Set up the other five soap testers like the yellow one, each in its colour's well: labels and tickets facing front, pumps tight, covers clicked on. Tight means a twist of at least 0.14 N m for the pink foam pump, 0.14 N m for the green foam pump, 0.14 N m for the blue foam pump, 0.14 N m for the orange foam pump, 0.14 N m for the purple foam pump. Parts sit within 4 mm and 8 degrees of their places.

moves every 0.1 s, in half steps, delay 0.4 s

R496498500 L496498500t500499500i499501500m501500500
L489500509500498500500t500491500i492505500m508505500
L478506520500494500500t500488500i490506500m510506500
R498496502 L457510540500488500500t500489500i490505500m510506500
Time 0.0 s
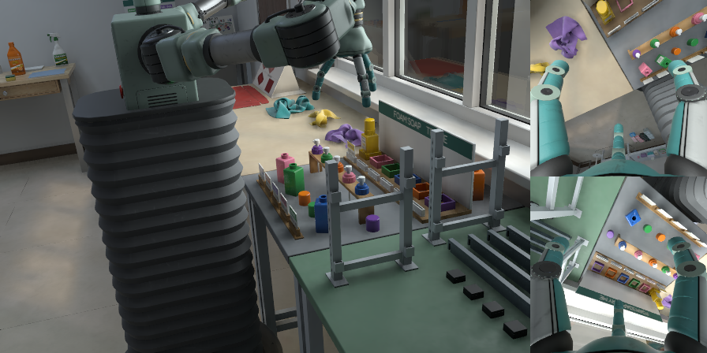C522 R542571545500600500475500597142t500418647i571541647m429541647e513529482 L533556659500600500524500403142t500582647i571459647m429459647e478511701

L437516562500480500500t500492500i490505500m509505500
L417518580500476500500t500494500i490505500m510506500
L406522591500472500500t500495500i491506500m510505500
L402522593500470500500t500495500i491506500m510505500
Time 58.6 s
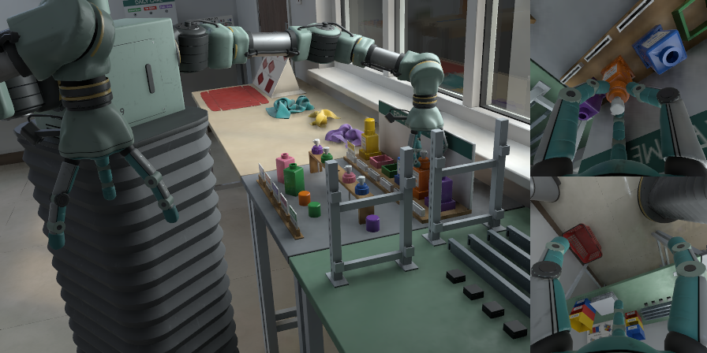C522 R441571408500600500565500576142t500418647i571541647m429541647e374529395 L593629579500600500490500599028t500521646i520489646m480489646e530550606

L496498498508632501500
L496498498508632503500
L496498498508632503500
L496498500508632501500
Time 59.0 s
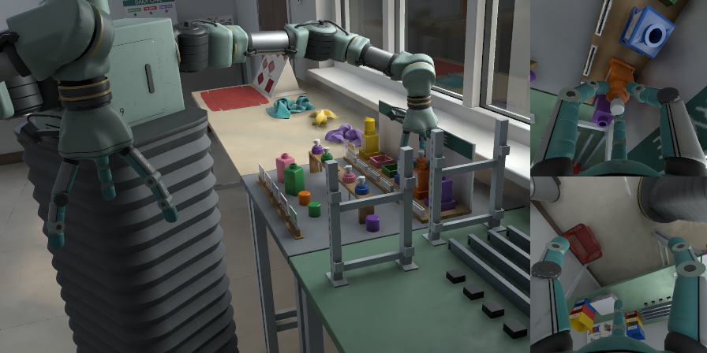C522 R441571408500600500565500576142t500418647i571541647m429541647e374529395 L592629579506600501543496590028t500521646i520488646m480490646e528549610

L496498500508632501500
L496498500508632501500m527511485
L496498500508632503500e507492487
L496498500508632503500
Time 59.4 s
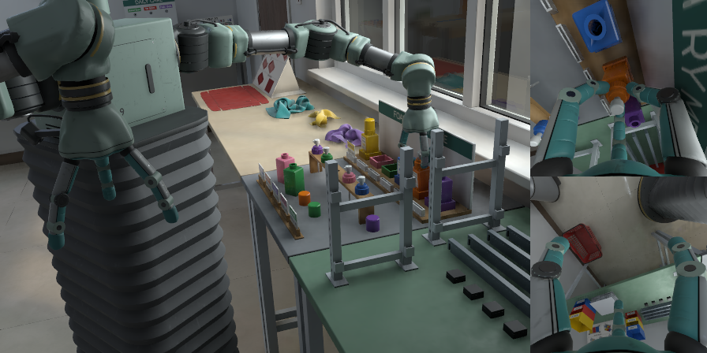C522 R441571408500600500565500576142t500418647i571541647m429541647e374529395 L592629579506600501594494532028t500521646i520488646m480490646e529548610

L496498502508632501500
L496498502508634501500
L496498502508634501500
L496498500508632501500
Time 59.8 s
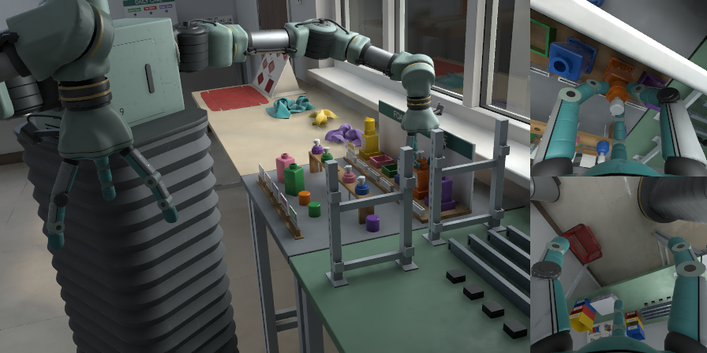C522 R441571408500600500565500576142t500418647i571541647m429541647e374529395 L592629578506600501589495455028t500521645i520488646m480489646e529548610

L498498500508632501500i474515484m527510485
L498498500508632501500
L498498500508634501500
L498498500508632501500
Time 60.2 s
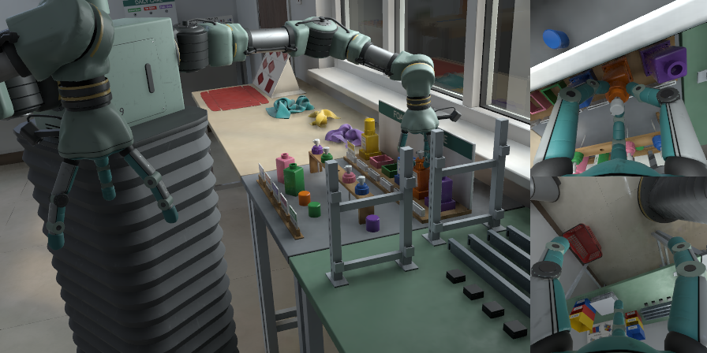C522 R441571408500600500565500576142t500418647i571541647m429541647e374529395 L592630579506600501530499405028t500520645i520489646m480489646e529546609

L498496500508632501500
L500498502506628503500
L506498503503620510500t500482491i473513484m526513485
L508498503501592512500
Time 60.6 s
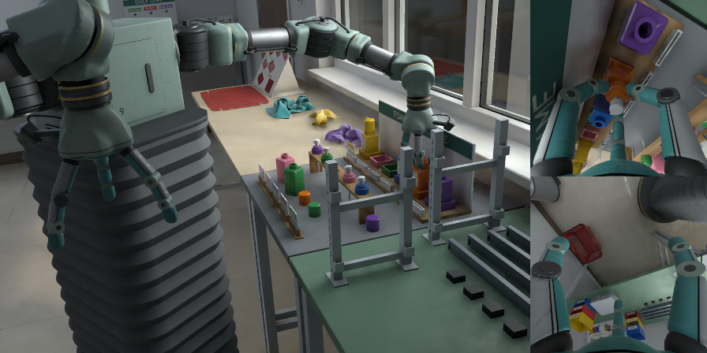C522 R441571408500600500565500576142t500418647i571541647m429541647e374529395 L592630579506600501445504417028t500520645i521489646m481488646e529546609

L506498501499554510500
Li472512484
L498498500500506500500
hold
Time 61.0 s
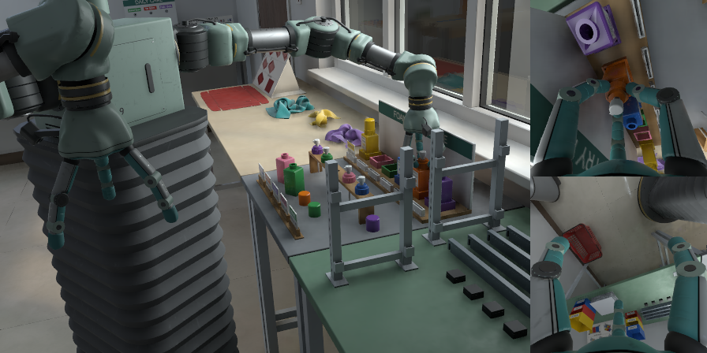C522 R441571408500600500565500576142t500418647i571541647m429541647e374529395 L593630579502600500404502473028t500520645i521490646m481487646e530547606

hold
hold
L498496498t500491496i485506494m514507494
L498488498500496500500t500499500i499500500m501500500
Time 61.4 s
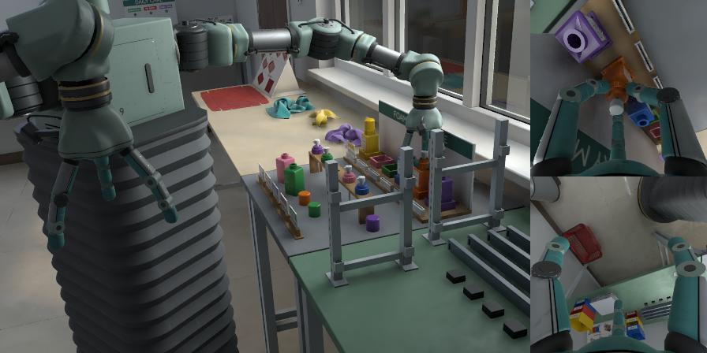C522 R441571408500600500565500576142t500418647i571541647m429541647e374529395 L593630579500600500402500483028t500520645i521489646m481488646e531547605

L498462500500484500500t500501500i501499500m499499500
L496432500500464500500t500503500i502499500m498499500
Re502500500 L490412499500432498500t500504499i502499499m498499499e494460519
L480416498500404500500t500505500m497499500
L473446494500382500500t500504500i502498500m497499500
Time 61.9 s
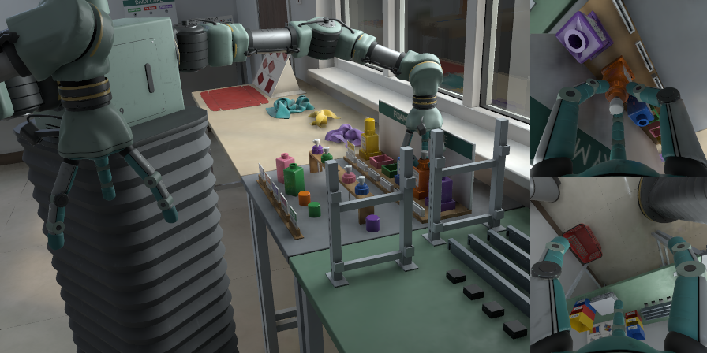C522 R441571408500600500565500576142t500418647i571541647m429541647e374529395 L593629579500600500402500482031t500521646i522488647m480487646e531547605

L471478494500372500500t500503501m497499501
L480498496500366500500t500503501
L488502499500366500500
L496498500498364500500
